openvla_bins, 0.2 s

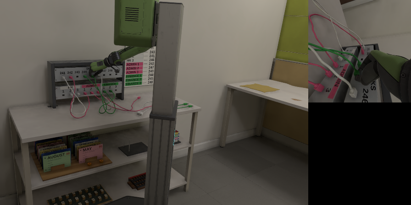R -419 -187 1801, -49 46 74, -83 1 -56, 2, tips 16 35 124, 16 60 125, 6 45 62, -10 43 56. Base. Camera 1352, 7 -95 -30

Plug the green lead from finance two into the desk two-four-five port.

128 128 128 128 128 128 0 128 128 128 128 128 128 128 128 128 128 128 128 128 128 128
